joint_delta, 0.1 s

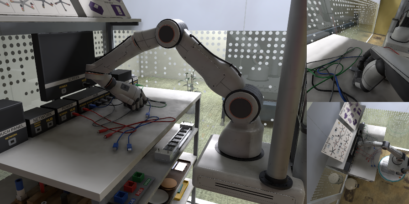R joints 3 43 77 -73 116 147, 601 -214 -2, 9 -53 -85, -98 -18 1, 2, tips 26 50 153, 26 84 155, 9 62 95, -14 58 84, -30 58 76. Torso joints 442. Base. Camera 2 884 415, 39 -87 -30, -91 -41 -1

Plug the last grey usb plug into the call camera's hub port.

R490481498485533478498t500510496i502489495m500500496r500501496l500501497 B500500500
